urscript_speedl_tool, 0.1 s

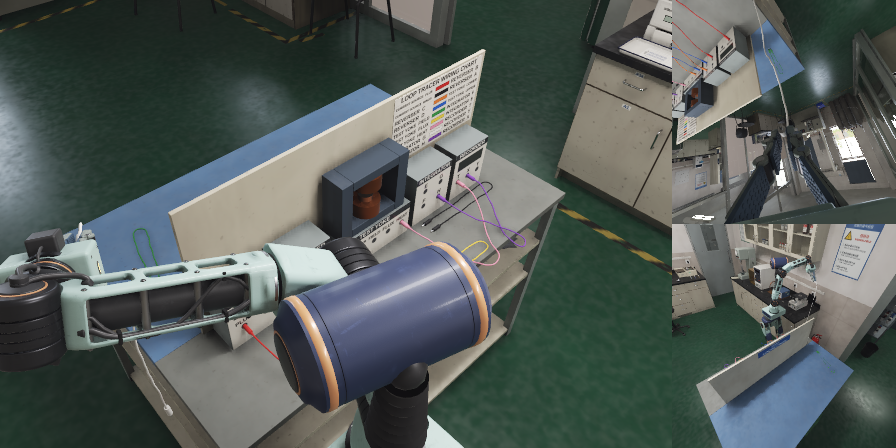R -351 565 535, -26 50 83, -96 0 -30, 11. Base. Camera 2096, 0 70 71, 100 0 0

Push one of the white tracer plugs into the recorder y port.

speedl(in_tool([0.000, 0.000, 0.000, 0.00, 0.00, 0.00]), a=5)
rq_move(255)
set_base([-0.005, -0.027, 0.00])
